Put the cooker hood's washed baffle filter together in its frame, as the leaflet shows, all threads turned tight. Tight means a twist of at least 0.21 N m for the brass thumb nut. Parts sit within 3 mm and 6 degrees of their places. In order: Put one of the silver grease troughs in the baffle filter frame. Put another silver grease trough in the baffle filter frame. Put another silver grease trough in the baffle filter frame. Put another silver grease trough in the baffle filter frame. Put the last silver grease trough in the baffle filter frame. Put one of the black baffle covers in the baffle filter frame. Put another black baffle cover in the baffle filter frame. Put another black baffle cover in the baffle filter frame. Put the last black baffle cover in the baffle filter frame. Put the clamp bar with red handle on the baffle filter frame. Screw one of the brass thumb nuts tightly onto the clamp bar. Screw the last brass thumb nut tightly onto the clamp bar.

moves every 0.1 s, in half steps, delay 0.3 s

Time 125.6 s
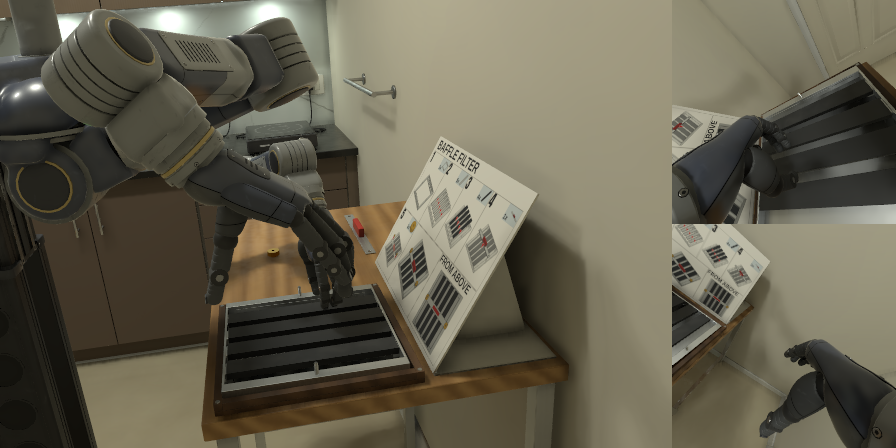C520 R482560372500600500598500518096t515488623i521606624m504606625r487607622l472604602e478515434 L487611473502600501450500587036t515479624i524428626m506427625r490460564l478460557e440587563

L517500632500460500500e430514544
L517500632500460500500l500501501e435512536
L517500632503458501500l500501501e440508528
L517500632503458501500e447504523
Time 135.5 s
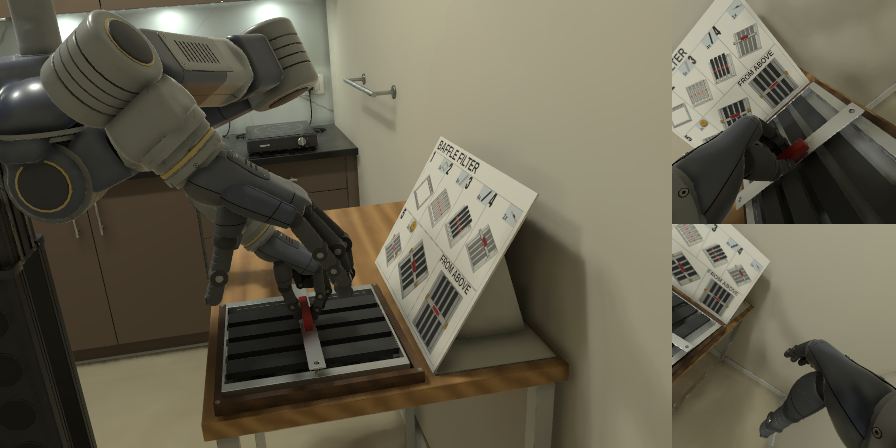C520 R482560372500600500598500518096t515488623i521606624m504606625r487607622l472604602e478515434 L478614457500600501400500493008t516461626i521437627m503439626r490460566l479461560e448590528

L496510502
L496508502
L498504501
hold
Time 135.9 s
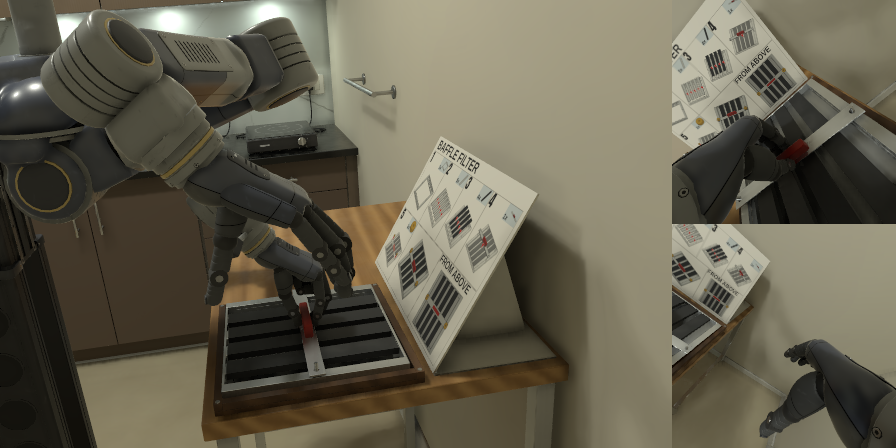C520 R482560372500600500598500518096t515488623i521606624m504606625r487607622l472604602e478515434 L478617457500600501400500493008t516461626i521437627m503439626r490460566l479461560e447592528

hold
Lt498497499i500506499m500506498
Lt501500500i500501500m500501500
Lt500501500i500498500m500498500
L496502502t500501500i499496500m500497500
Lt500502500i499496500m500496500
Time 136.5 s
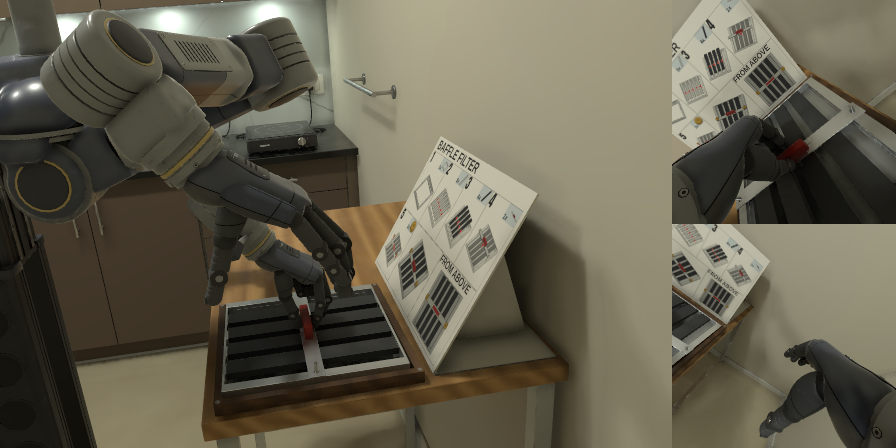C520 R482560372500600500598500518096t515488623i521606624m504606625r487607622l472604602e478515434 L478617457500600501400500493010t516463626i522437627m503439626r490460566l479461560e447592528

Lt499510499i500494500m500493500
Lt499517498i501488498m501486499
Lt499514499i502493499m502490499
Lt499508499i502497499m502497499
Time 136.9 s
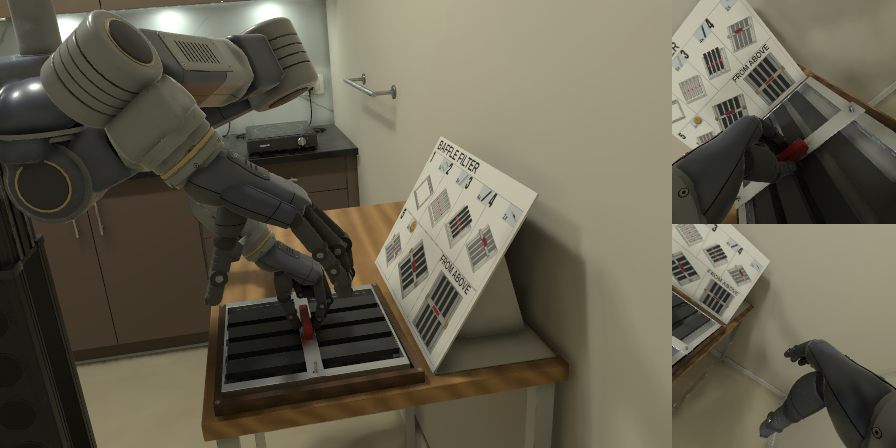C520 R482560372500600500598500518096t515488623i521606624m504606625r487607622l472604602e478515434 L478618457500600501400500493018t516466626i521433627m503434626r490460566l479461560e446592528

Lm502502500
L498492501i501502500
L497480504m501501500
L496472515500502500500e510488511
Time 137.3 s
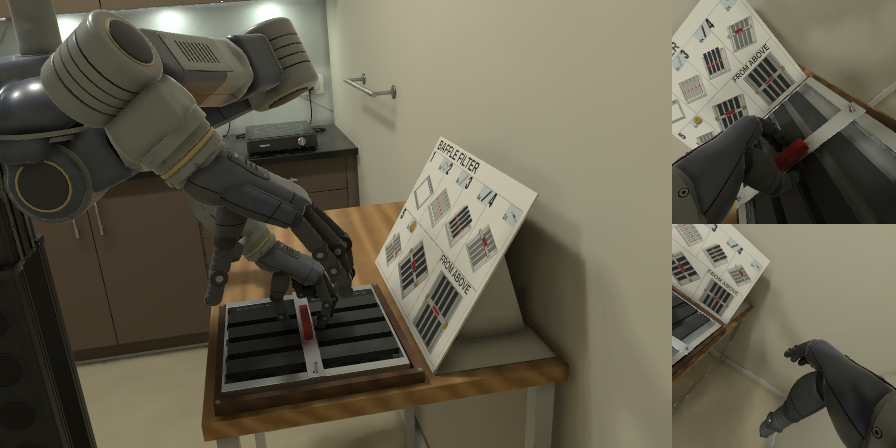C520 R482560372500600500598500518096t515488623i521606624m504606625r487607622l472604602e478515434 L478618457500600501400500493038t515479625i523426626m505426625r490460566l479461560e446592528

L495470536
L493474570500504500500
L491488611500506500500e466522596
L496498635500506500500e445526622
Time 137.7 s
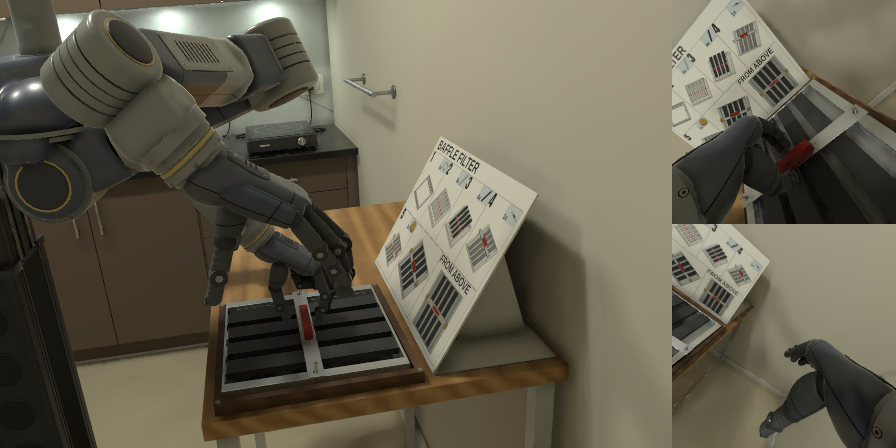C520 R482560372500600500598500518096t515488623i521606624m504606625r487607622l472604602e478515434 L477612460500600501400501493037t515479624i523427626m506427625r490460566l479461560e448591531

L502500643500508500500e424524625
L508498642500508500500e411516616
L519498637500508500500e406508600
L531500629501508502500e413500582
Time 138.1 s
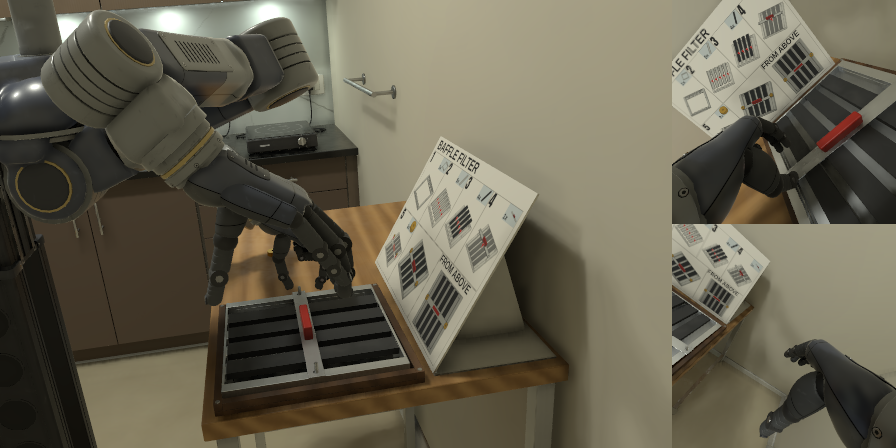C520 R482560372500600500598500518096t515488623i521606624m504606625r487607622l472604602e478515434 L477611488501600501400501499037t515479624i523427626m506427625r490460566l479461560e436596555

L541500622501508502500e428492563
L550498614500508500500e448484549
L559498600500508500500e469480537
L568498592500508500500e494474529
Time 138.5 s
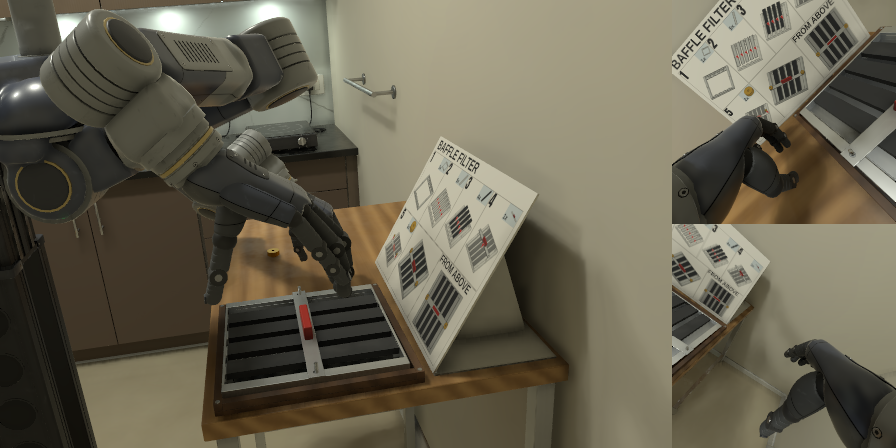C520 R481560372500600500598500518096t515488623i521606624m504606625r487607622l472604602e478515434 L484611516500600500400500506037t515479624i523427626m506427625r490460566l479461560e417596574

L578498580502508499500e514470524
L586498569501508497500e532466516
L594498557499508498500e546462507
L588500544500508500500e551464500
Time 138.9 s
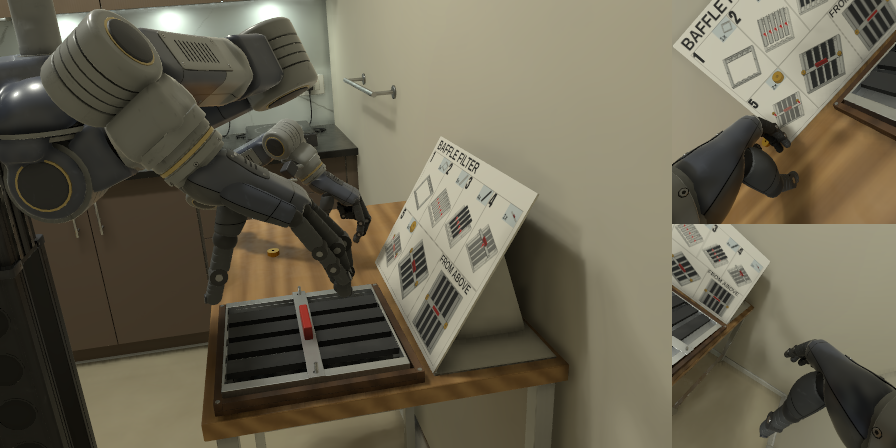C520 R482560372500600500598500518096t515488623i521606624m504606625r487607622l472604602e478515434 L500611537500600500401499512037t515479624i523427626m506427625r490460566l479461560e415591581

L571500528e546472494
L549510514501502497500e531488490
L525530506501502497500e510506489
L507540501e497514490
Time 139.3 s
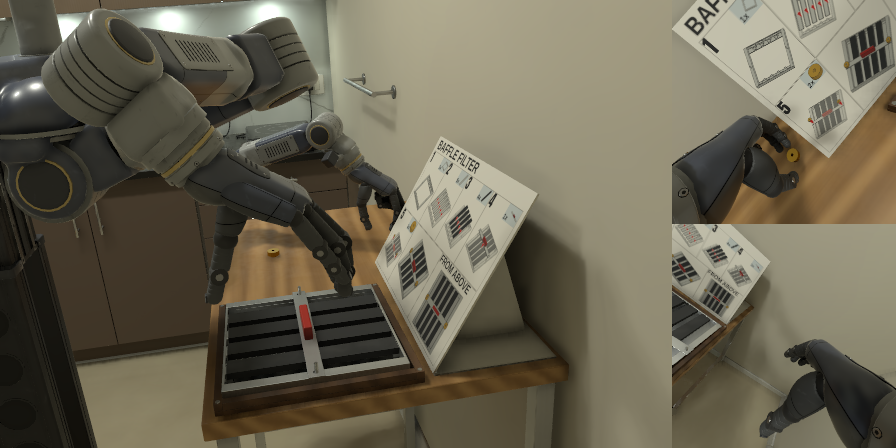C520 R482560372500600500598500518096t515488623i521606624m504606625r487607622l472604602e478515434 L519611547499600500402499518037t515479624i523427626m506427625r490460566l479461560e425583582

L499534498
L497520499
hold
hold
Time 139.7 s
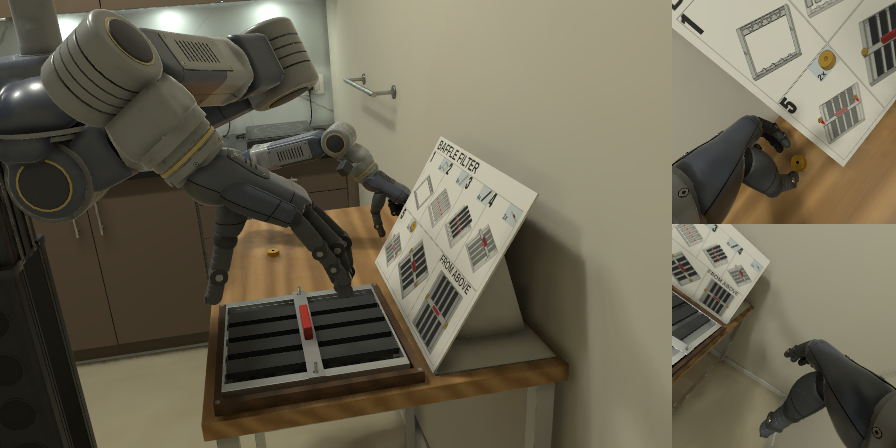C520 R482560372500600500598500518096t515488623i521606624m504606625r487607622l472604602e478515434 L523618548500600500402500519037t515479624i523427626m506427625r490460566l479461560e426584580

hold
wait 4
L499514498
L498530496
L497530499
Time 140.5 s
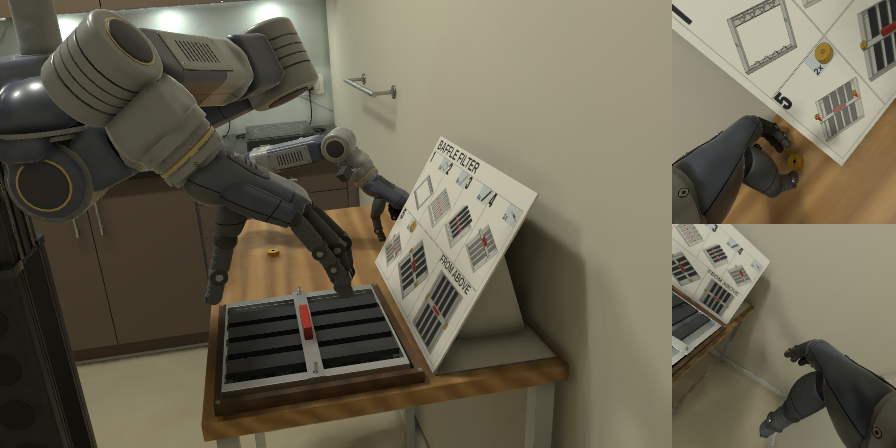C520 R482560372500600500598500518096t515488623i521606624m504606625r487607622l472604602e478515434 L522619548500600500402500518037t515479624i523427626m506427625r490460566l479461560e425585580

L497522499
hold
L498502501
hold
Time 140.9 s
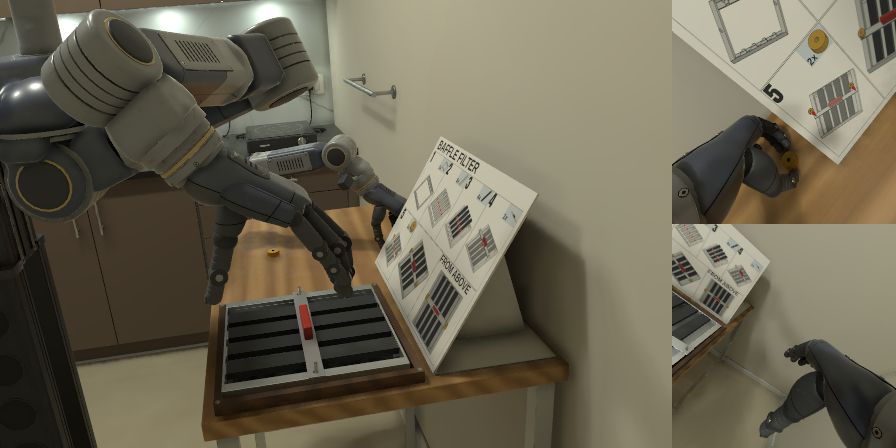C520 R482560372500600500598500518096t515488623i521606624m504606625r487607622l472604602e478515434 L523625547500600500402500518037t515479624i523427626m506427625r490460566l479461560e424588578

hold
Lt500496500i500505500m500505500
Lt500495500i500506500
Lt500495500i500506500m500505500
Lt500495500i500506500m500505500
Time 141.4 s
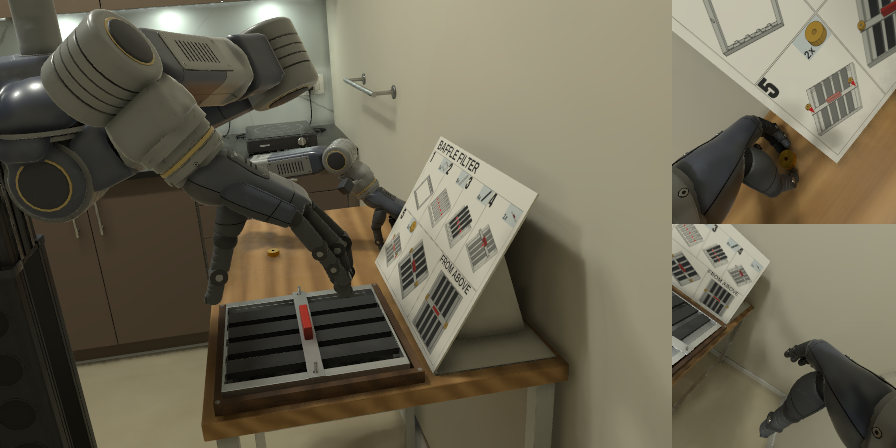C520 R482560372500600500598500518096t515488623i521606624m504606625r487607622l472604602e478515434 L523626548500600500402500518036t515479624i523428626m506428625r490460566l479461560e424588578

Lt500496500i500506500m500505500
Lt500496500i500506500m500505500
Lt500497499i500503499m500501499
Lt501490497i499505498m500503498r500500498l500500499
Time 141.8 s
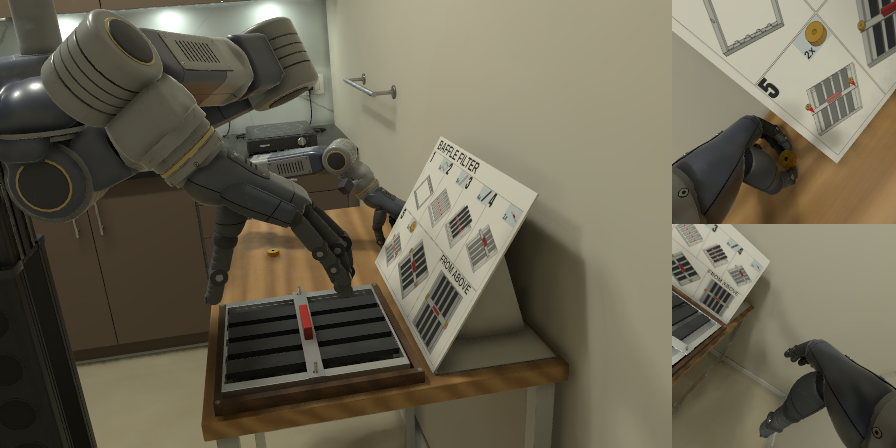C520 R482560372500600500598500518096t515488623i521606624m504606625r487607622l472604602e478515434 L523626548500600500402500518024t515474625i524435626m506434626r490460566l479461560e424588578

Lt502483495i499507497m500506497r500500497l500500497
Lt502482495i499508497m500508497
Li499509497r500500497l501500497
L497498499r500500497l501499497
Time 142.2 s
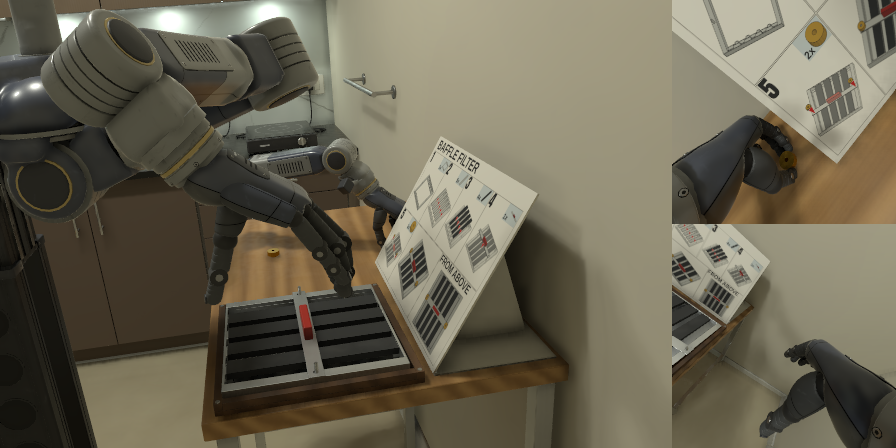C520 R482560372500600500598500518096t515488623i521606624m504606625r487607622l472604602e478515434 L523626548500600500402500518021t515473624i524437626m506435625r490460565l479461559e424588578

Lm499508497
Lr500500497l500500498
Lr500500497l500500498
L497496499
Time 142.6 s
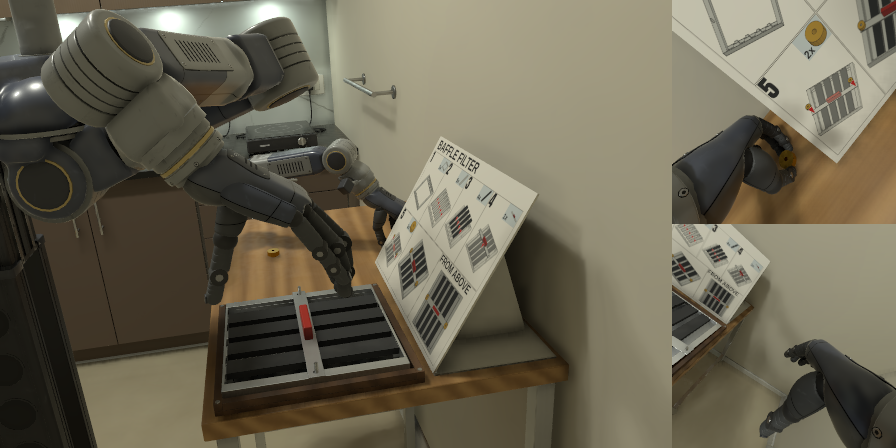C520 R482560372500600500598500518096t515488623i521606624m504606625r487607622l472604602e478515434 L523626547500600500402500518020t515472624i524437625m507436625r490460561l479460555e424588578

L498486501
L498470501r499499498l500499499
L495448498
L489432496e512472516
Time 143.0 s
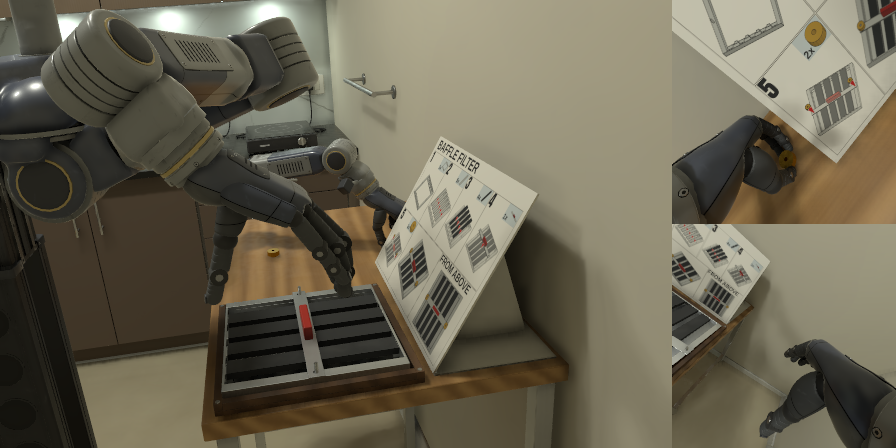C520 R482560372500600500598500518096t515488623i521606624m504606625r487607622l472604602e478515434 L522625548500600500402500518020t515472624i524437625m506436625r491460558l479460553e424588578

L473434491500496500500i498509497r500499499l500499499e501478517
L456448483498492501500e491492513
L439470469498488501500e478510506
L426490458500486500500t503483495r500498499e472522498
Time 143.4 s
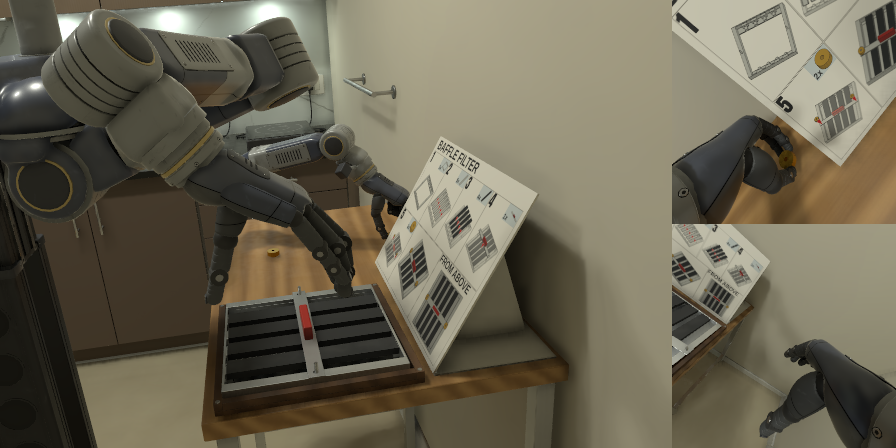C520 R482560372500600500598500518096t515488623i521606624m504606625r487607622l472604602e478515434 L521614547500600501402500518020t515472624i524437625m506436625r490459557l479459552e425583581

L425498445500486500500
L428500437501484502500
L431500426501484502500
L439500418501484502500
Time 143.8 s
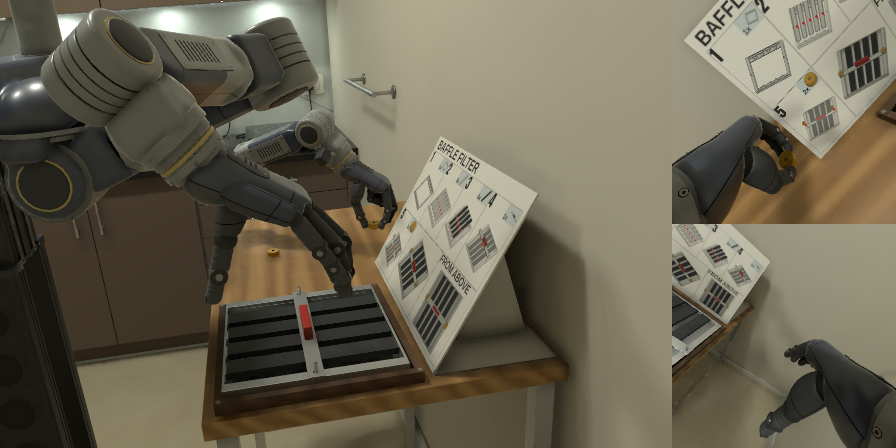C520 R482560372500600500598500518096t515488623i521606624m504606625r487607622l472604602e478515434 L507608539501600500400501509020t515472624i524437625m506436625r490458556l478458551e419588581

L445500409501484502500e538510468
L451500402500484500500e554506456
L458500394500484500500e566504439
L463500387501484502500e577498421
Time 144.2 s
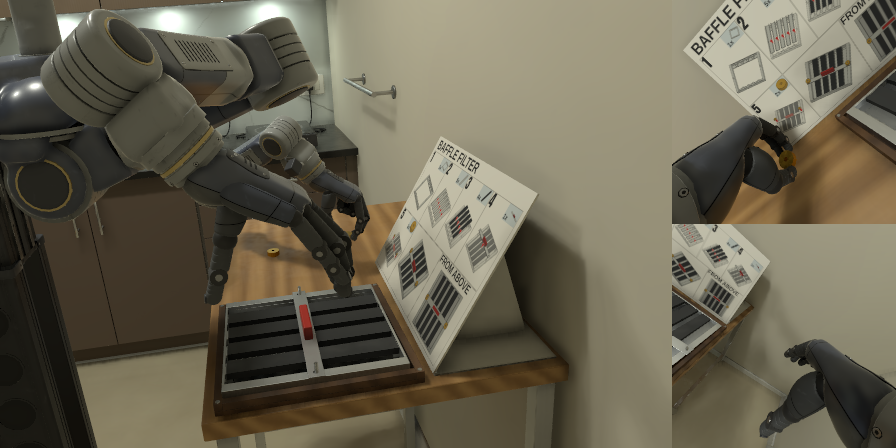C520 R482560372500600500598500518096t515488623i521606624m504606625r487607622l472604602e478515434 L493608523500600500400500496020t515472624i524437625m506436625r490457556l478458551e423592575

L469500380501484502500e582492403
L476500372500484500500e579488387
L483500362500484500500e569480371
L487498353498484501500e556474358
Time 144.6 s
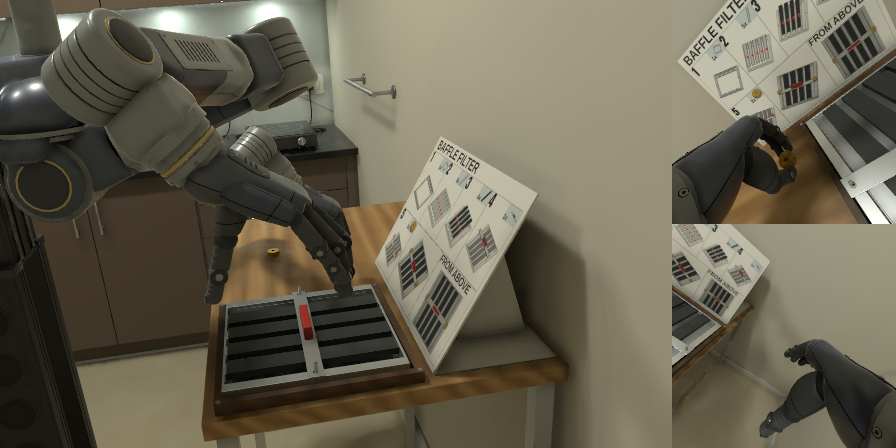C520 R482560372500600500598500518096t515488623i521606624m504606625r487607622l472604602e478515434 L484608499500600501401500484020t515472624i524437625m506436625r490457556l478458551e439592558

L492498344498486501500e541466350
L498500339500486500500e523458345
L505498343499486498500e505450349
L508498354497488499500e489446361
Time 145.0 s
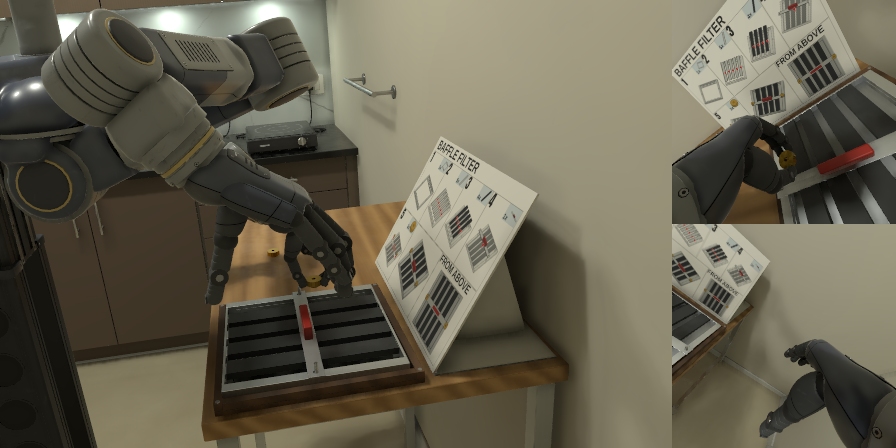C520 R482560372500600500598500518096t515488623i521606624m504606625r487607622l472604602e478515434 L481608468500600501404500471020t515472624i524437625m506436625r490457556l478458551e451586527

L507504386497492499500e481454391
L506512420499494498500
L503514456
L501512484
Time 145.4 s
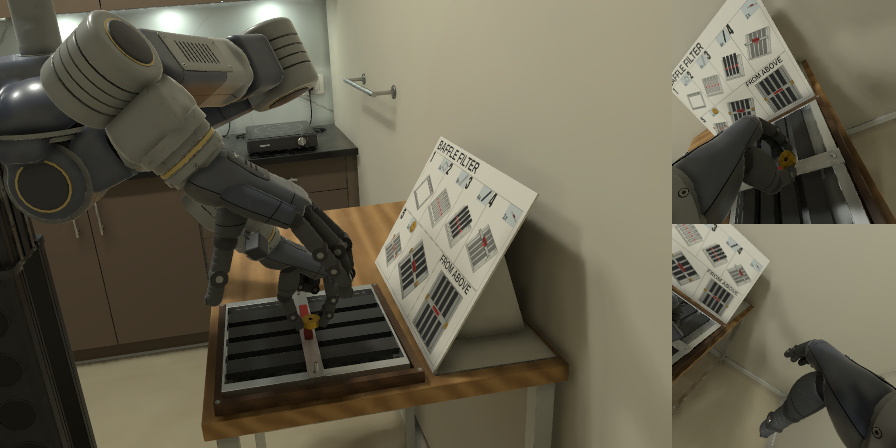C520 R482560372500600500598500518096t515488623i521606624m504606625r487607622l472604602e478515435 L483609432499600501408500460020t515472624i524437625m506436625r490457556l478458551e449575497

L502508499
L501504502
L499502503497500499500
hold
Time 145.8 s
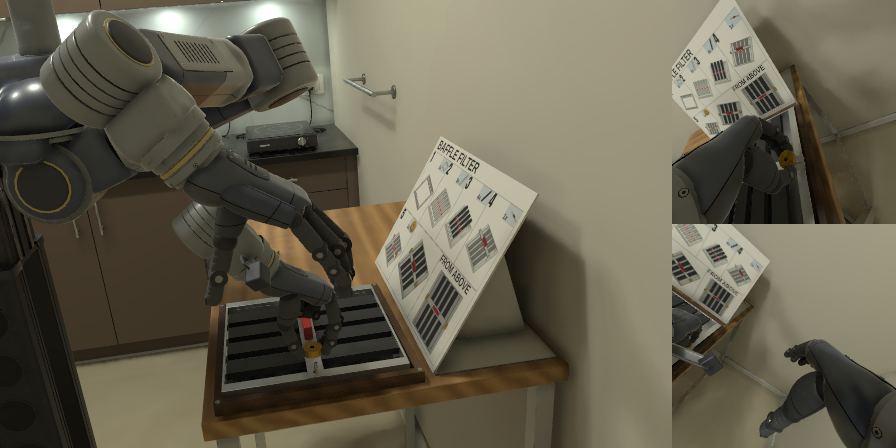C520 R482560372500600500598500518096t515488623i521606624m504606625r487607622l472604602e478515435 L483612426500600501409500459020t515472624i524437625m506436625r490457556l478458551e447573491

hold
hold
hold
hold
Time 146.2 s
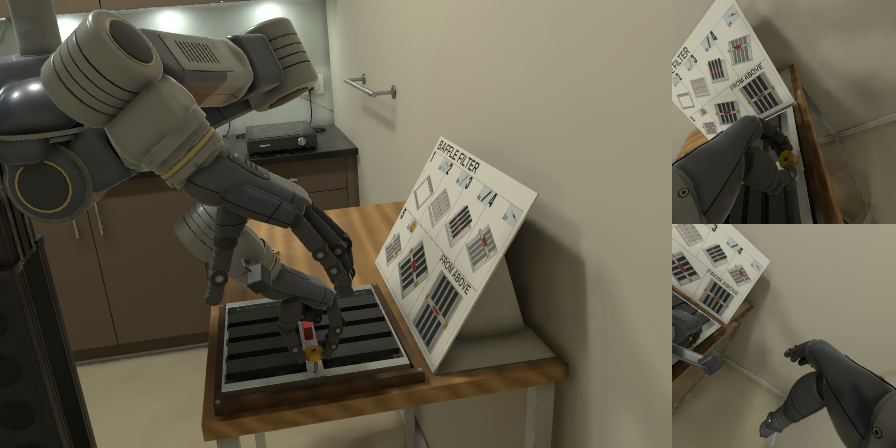C520 R482560372500600500598500518096t515488623i521606624m504606625r487607622l472604602e478515435 L484612426500600500409500459020t515472624i524437625m506436625r490457556l478458551e447574491

L497498504
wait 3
L498506501501500502500
L498512501
L498510501
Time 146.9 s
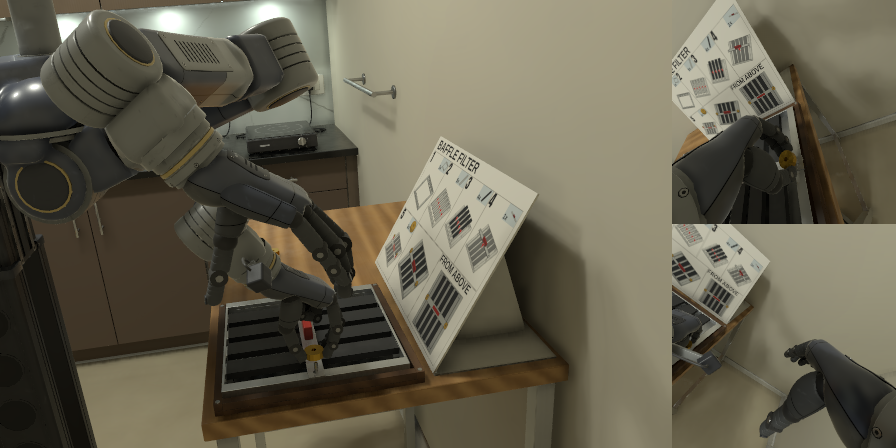C520 R482560372500600500598500518096t515488623i521606624m504606625r487607622l472604602e478515435 L484612426500600500409500459020t515472624i524437625m506436625r490457556l478458551e447574491

L501508502t501483495
L499510503
L496512502
L496510502
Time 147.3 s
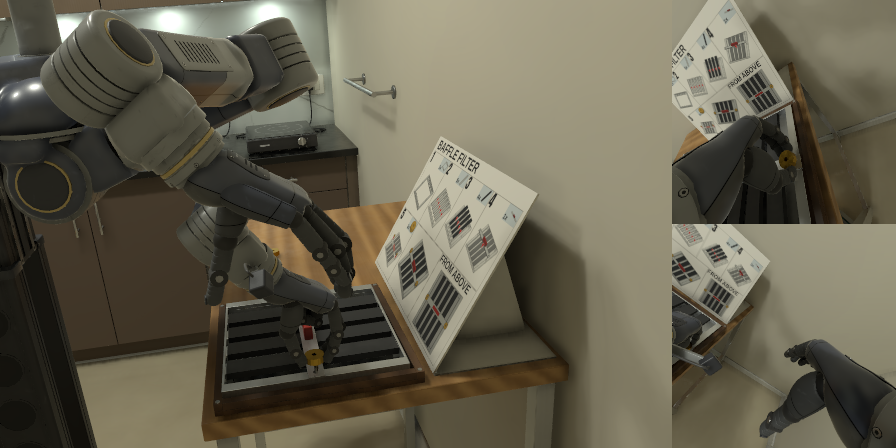C520 R482560372500600500598500518096t515488623i521606624m504606625r487607622l472604602e478515435 L484614426499600501409499459020t515472624i524437625m506436625r490457556l478458551e447575491

L496506502
hold
L497500504
hold
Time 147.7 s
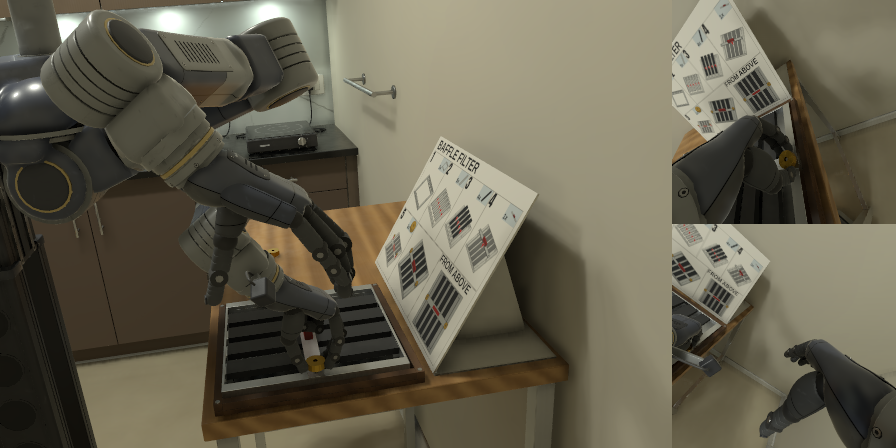C520 R482560372500600500598500518096t515488623i521606624m504606625r487607622l472604602e478515435 L484617426499600500409499459020t515472624i524437625m506436625r490457556l478458551e446576491

hold
L496500502502500495500t501491498i499505499m500503499
L496498500503500492500t500501500i500501500m500501500
L499498489t500502500i500498500m500498500
L510500480499500498500t500503500i500497500m500498500
L526498481m500498500
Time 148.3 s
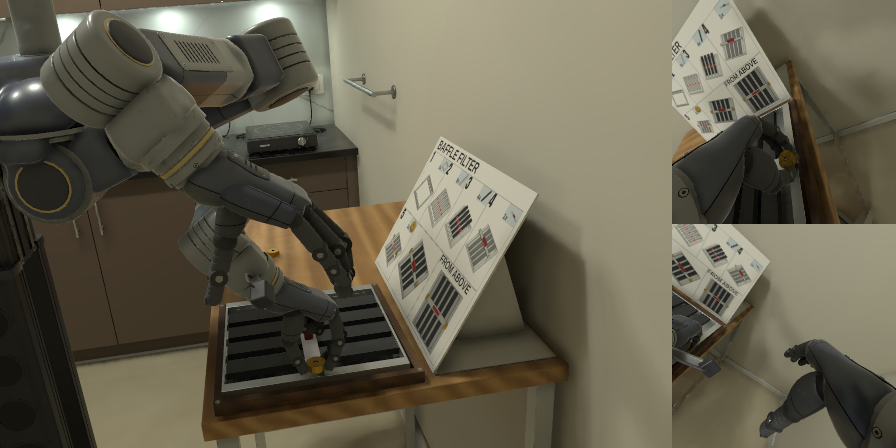C520 R482560372500600500598500518096t515488623i521606624m504606625r487607622l472604602e478515435 L484617426502600501409502459020t515472624i524437625m506436625r490457556l478458551e446576491

L533498495
L511498519i500498500m500498500r500501504l500500502
L481498540i500498500l500501503
L474498552r500501503
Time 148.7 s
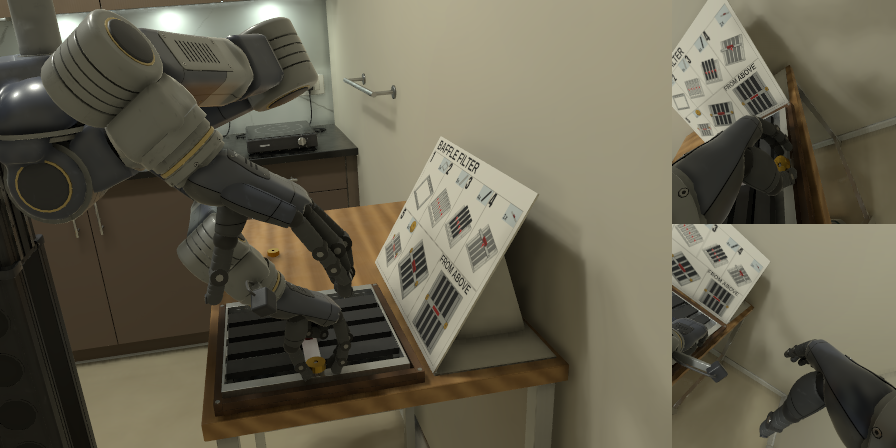C520 R482560372500600500598500518096t515488623i521606624m504606625r487607622l472604602e478515435 L488617422503600502409503459026t514475624i524434625m506433625r490457556l478458551e445573487

L476500556t493500500r500500502l500501502e514524549
L458500533t492495499r500500502e505516524
L445500495t495494499l500500502
L472500465t500498500r500500502
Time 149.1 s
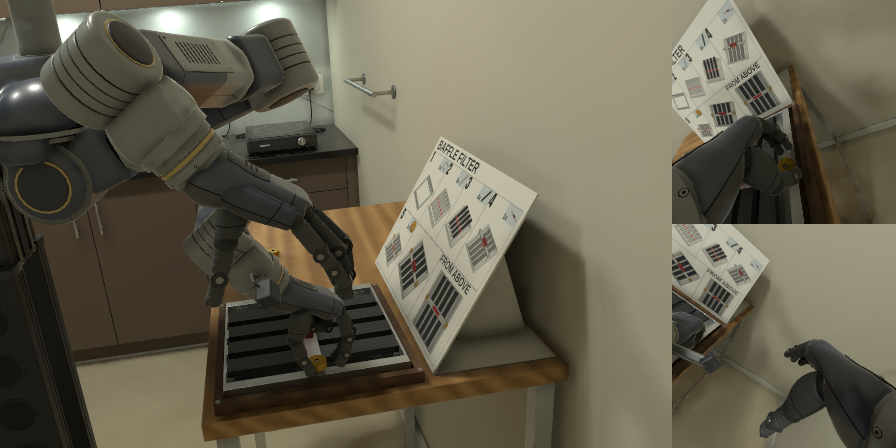C520 R482560372500600500598500518096t515488623i521606624m504606625r487607622l472604602e478515435 L485617429503600501409503459034t519481625i524432626m506432625r490458559l478459554e448578497

L511498448r500500502
L522498434i500503499l500500502
L521498437t501501500i500507499r500500502
L532498474m501504499
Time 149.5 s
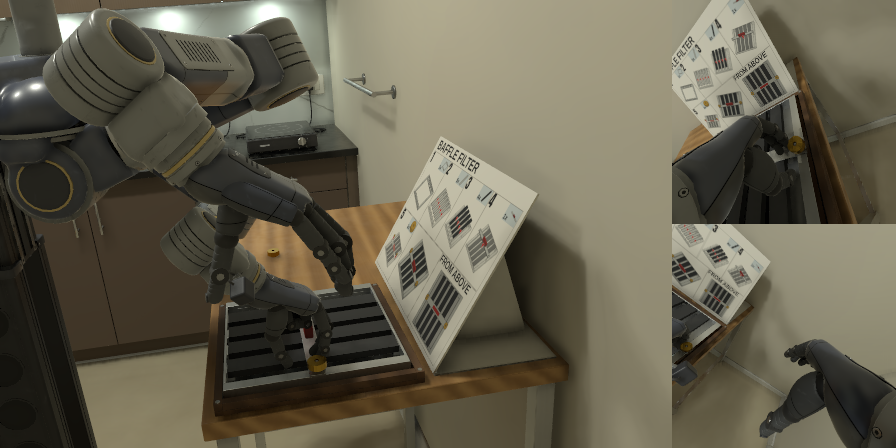C520 R482560372500600500598500518096t515488623i521606624m504606625r487607622l472604602e478515435 L480617428503600502409504458030t513475624i523428626m506432625r490458562l478460556e445577491

L544498519i500501500m501507498r500501501l501500501
L524496546i500499500r500502502l501501502
L487498551m500501500r500501501l501501501
L475500554t498499500m500499500r500501501e518526551
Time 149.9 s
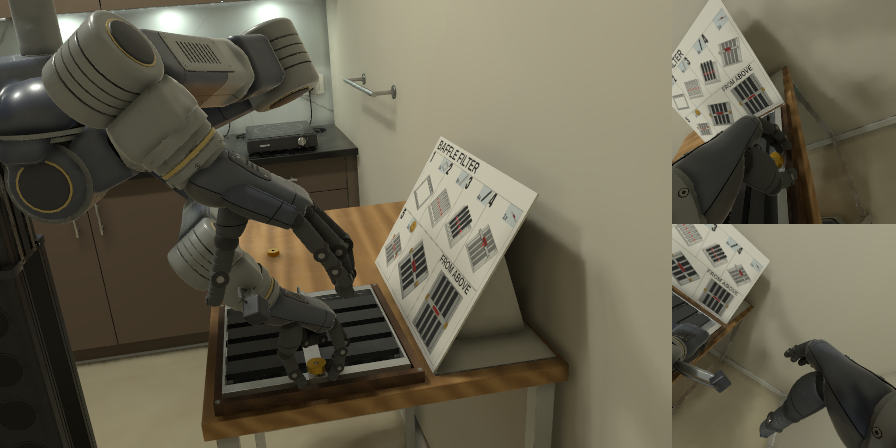C520 R481561371500600500598500518096t515488623i521606624m504606625r487607622l472604602e478515434 L487618420503600502409503459029t515475624i524432625m506431625r490458564l478460558e444572486

L477500553t494498500l500501500
L459500531t492493499
L445500495t496493499
L472500465t500498499
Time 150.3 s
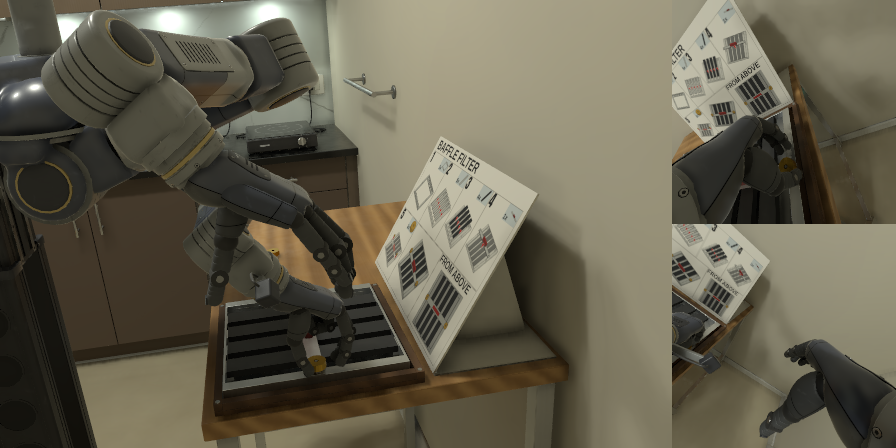C520 R481560372500600500598500518096t515488623i521606624m504606625r487607622l472604602e478515435 L485617431503600501409503459034t517480625i524431625m506431625r490460565l479461559e448578497

L511498448t501500500l500500501
L523498436t502501500
L521498437i501507499
L534498473m500504499
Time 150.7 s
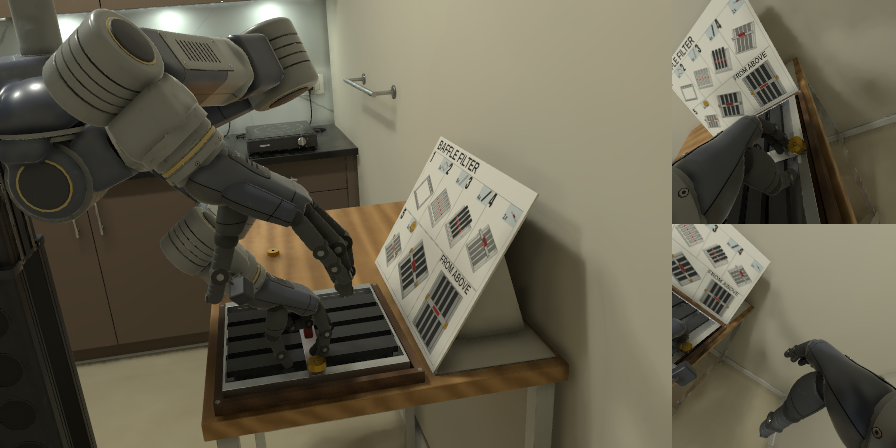C520 R482560372500600500598500518096t515488623i521606624m504606625r487607622l472604602e478515435 L479617428503600502409504458029t514474624i523428626m506431625r490460565l478461559e445577491

L544498519i500501500m500507499
L524498546m500502500
L488498550r500500501e522524550
L477500553t497500500e518526551
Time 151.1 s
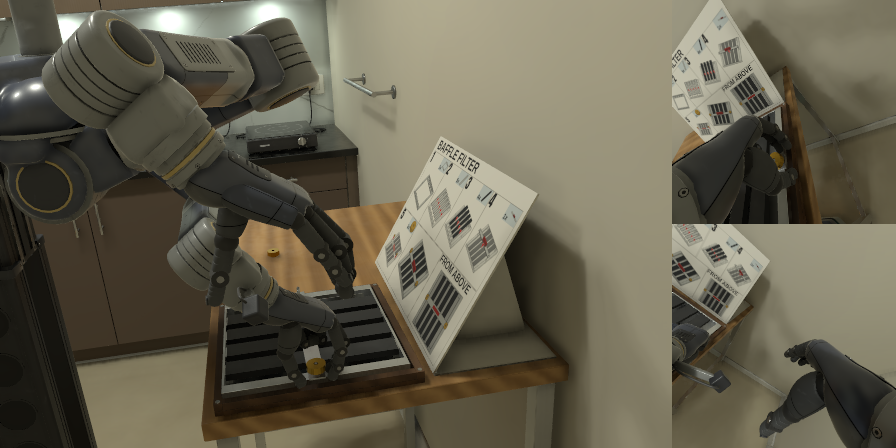C520 R481561371500600500598500518096t515488623i521606624m504606625r487607622l472604602e478515434 L487618420503600502409504459028t515475624i524432625m506430625r490460565l478461560e444572486

L475500554t493499500e512526548
L458500533t491494499e500522522
L445500497t494492499e489510490
L472500465t499498500e486488462
